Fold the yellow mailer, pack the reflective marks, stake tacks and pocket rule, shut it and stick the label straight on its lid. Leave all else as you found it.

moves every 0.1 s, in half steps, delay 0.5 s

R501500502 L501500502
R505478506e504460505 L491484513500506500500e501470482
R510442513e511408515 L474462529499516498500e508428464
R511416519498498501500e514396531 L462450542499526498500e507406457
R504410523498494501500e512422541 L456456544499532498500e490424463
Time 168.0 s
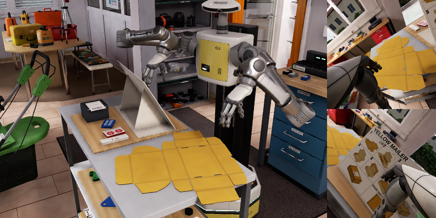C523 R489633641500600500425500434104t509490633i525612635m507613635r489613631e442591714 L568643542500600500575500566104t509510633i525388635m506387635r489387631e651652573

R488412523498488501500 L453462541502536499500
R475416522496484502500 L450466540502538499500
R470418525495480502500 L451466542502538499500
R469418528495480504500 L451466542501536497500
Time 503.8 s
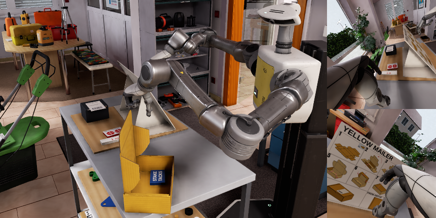C523 R489626633493600499402493484074t511506634i526597636m507596635r489543571e560593717 L473623526508597524582508443045t512491634i516406635m507453580r490456571e548610448

L440560576489518509500t500502500i500499500
L441558578491520509500
L443558579491518509500i500499500
L447558581493514508500
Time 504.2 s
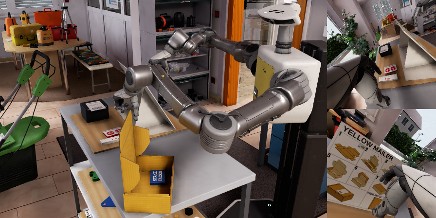C523 R489626633493600499402493484074t511506634i526597636m507596635r489543571e560593717 L460635542506599515572506431046t512492634i516406635m507453580r490456571e535615464

L452558583494510507500
L459560583497504503500
L470548564
L484528532
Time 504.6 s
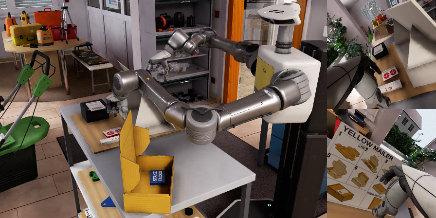C523 R489626633493600499402493484074t511506634i526597636m507596635r489543571e560593717 L449646558503600506560503420048t511493634i516405635m507453580r490456571e525617483

hold
hold
L494506501
hold
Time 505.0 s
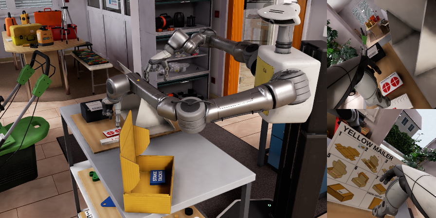C523 R489626633493600499402493484074t511506634i526597636m507596635r489543571e560593717 L440657575500600501553501415049t511494634i516405635m507453580r490456571e520619505

hold
hold
hold
Lt500502500i501497501m500500504
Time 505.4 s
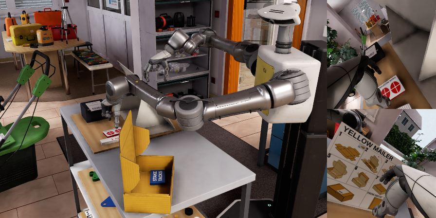C523 R489626633493600499402493484074t511506634i526597636m507596635r489543571e560593717 L438660579499600501554502416049t511494634i516405635m507453580r490456571e519620509

Lt499507500i504492501m499495523
Lt498512500i506488501m499470547
Lt498514499i506490500m500443549
Li506492499m501445531
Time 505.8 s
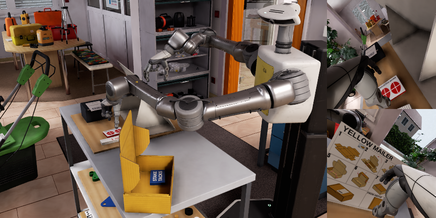C523 R489626633493600499402493484074t511506634i526597636m507596635r489543571e560593717 L438660579499600501554502416049t511494634i516405635m507453580r490456571e519620509

Li504496499m502461509
Lm501483500
hold
Lt500498501i500502501m500499500
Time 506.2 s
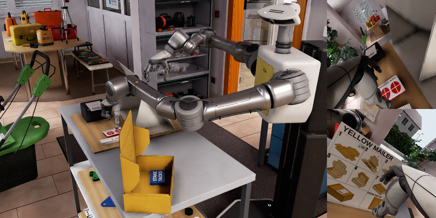C523 R489626633493600499402493484074t511506634i526597636m507596635r489543571e560593717 L438660579499600502554502416062t510500634i520396636m506448605r490456571e519620509

L495506502
L496510502t501496501i500501500
L497512503i500502500m500503500
L496512502t500497501i500501500m500502500
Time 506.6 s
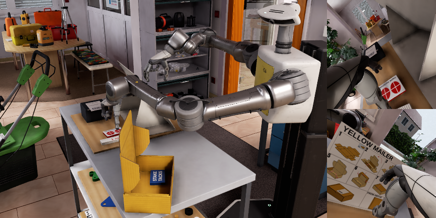C523 R489626633493600499402493484074t511506634i526597636m507596635r489543571e560593717 L438660579499600502554502416104t509510633i526388635m507390636r490456571e519620509

L496512502t500502500m500500499
L496512502t500500499i500503500m500502500
L495512504t501497499i500504500m500505500
L495512504i500504500
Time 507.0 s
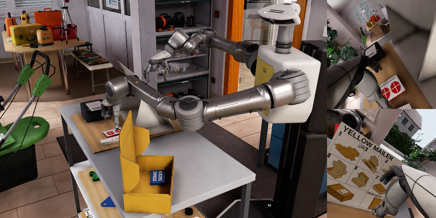C523 R489626633493600499402493484074t511506634i526597636m507596635r489543571e560593717 L438661579499600502554502416102t509508634i526390636m507389636r490456571e519620509

L497512503t501495500i500503500m500505500
L496512502t501494500i500504500m500505500
L496514502500502500500t501494501m500505500
L496516502t501494500i500503500m500505500
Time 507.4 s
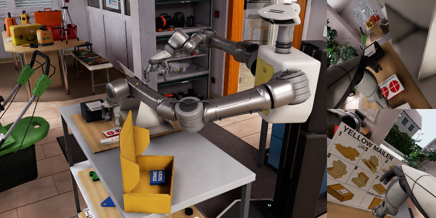C523 R489626633493600499402493484074t511506634i526597636m507596635r489543571e560593717 L438662579499600502554502416099t509506634i526392636m507391635r490456571e520621509

L495520502t501495500i500503500m500505500
L495526502i500503500m500504500
L496534502t500499500i500503500
L496536502t500498500i500499500
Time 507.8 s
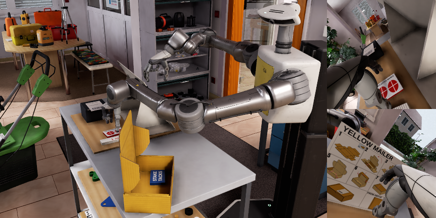C523 R489626633493600499402493484074t511506634i526597636m507596635r489543571e560593717 L438664579499600502554502416087t510500634i525398636m507397635r490456571e520622509

L495524504t500494500i500501500m500503500r500500499
L495510504t500501500i500502500m500501500r500500501
Lm500499500
Lt500498500i500499500m500502500r500500501
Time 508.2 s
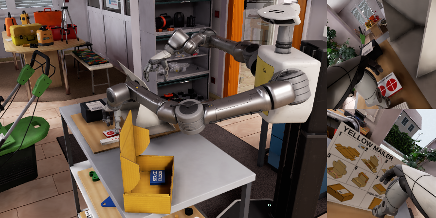C523 R489626633493600499402493484074t511506634i526597636m507596635r489543571e560593717 L438668579499600502553502415075t511493634i525402636m507404635r490456571e520624510

Lt501495500i500502500m500505500
Li500503500m500505500
Lm500505500
Lt501494501i500504500m500505500
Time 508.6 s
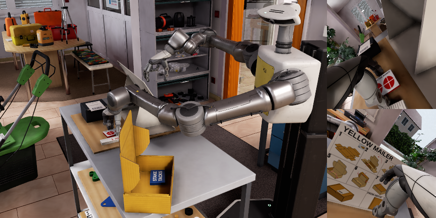C523 R489626633493600499402493484074t511506634i526597636m507596635r489543571e560593717 L439672579499600501553502415072t511493634i525403636m507406635r490456571e521626510

Lm500505500
Lt501494500i500504500m500505500
Lt501496500i500504500m500505500
Li500504500m500505500
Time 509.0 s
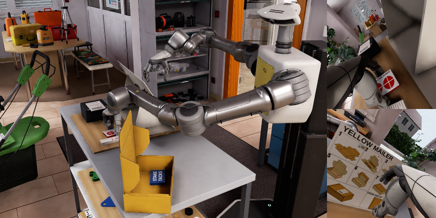C523 R489626633493600499402493484074t511506634i526597636m507596635r489543571e560593717 L439672579499600501553501415069t512493634i525405636m507409635r490456572e521626510

Lt501495500i500504500m500505500
Li500505500m500505500
Li500505500m500506500
Lt500499500i500505500m500501500
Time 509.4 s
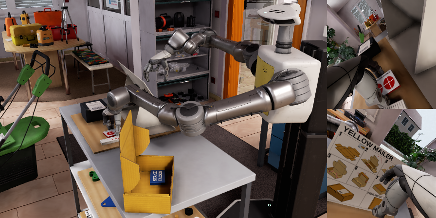C523 R489626633493600499402493484074t511506634i526597636m507596635r489543571e560593717 L439672579499600501553501415064t512492634i525409636m507415636r490456572e521626510

Li500506500
Li500506500
Lt500498500i500501499m500502499
Lt501490500i500504499m500505499r500500498
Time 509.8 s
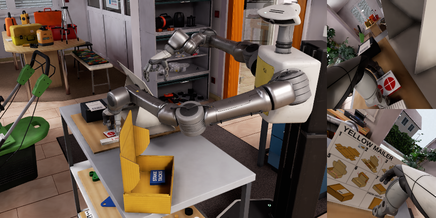C523 R489626633493600499402493484074t511506634i526597636m507596635r489543571e560593717 L439672579499600501553501415059t512492634i525415636m507419636r490456572e521626510

Lt501482499i499507498m500509497r500500497
Lt502476498i499510498m500511497r500500497
L495506504t501477498r500500497
L495504504t502476497i499510498r500500497
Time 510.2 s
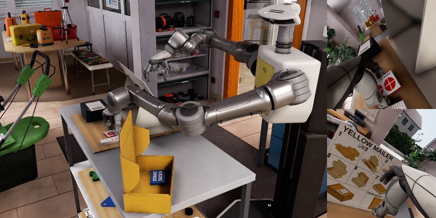C523 R489626633493600499402493484074t511506634i526597636m507596635r489543571e560593717 L438672579499600501553502415056t512492634i525420636m507420636r490456572e521626510

L495496504t502477497r500500497
L495484504t502477497m499510497r500500497
L495466502t501477498r500500497
L496456502t501477498r500499497
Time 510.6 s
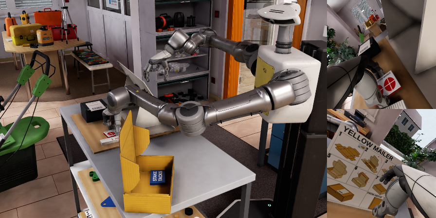C523 R489626633493600499402493484074t511506634i526597636m507596635r489543571e560593717 L439672579499600501553501415053t512491634i525421635m507421635r490456569e521626510

L496470502t501477498m500511497r500499497
Lt501477497
Lt501477497r500499498
Lt501477497
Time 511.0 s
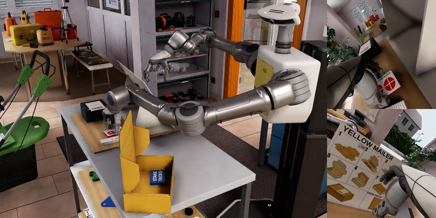C523 R489626633493600499402493484074t511506634i526597636m507596635r489543571e560593717 L438670579499600501553502415052t512490634i525421635m507421635r490456565e520625510

L498498496t501477497r499499499
L507476468497500499500t501477497r499499499
L520452438494500496500t501477497
L532444420490500493500t501477497
